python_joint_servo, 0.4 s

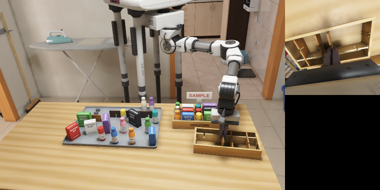R joints -24 93 98 80 86 82 -11, 813 -164 64, 1 0 -100, -71 -71 0, 4. Torso joints 676. Base. Camera 1364 -864 759, -76 43 -49, 53 85 -7
arm.servo_j([-0.417, 1.623, 1.708, 1.403, 1.498, 1.437, -0.194])
arm.gripper.move(0.004)
torso.move(0.676)
base.move(0.000, 0.000, 0.000)

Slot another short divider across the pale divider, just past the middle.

arm.servo_j([-0.415, 1.609, 1.720, 1.397, 1.506, 1.426, -0.192])
arm.gripper.move(0.000)
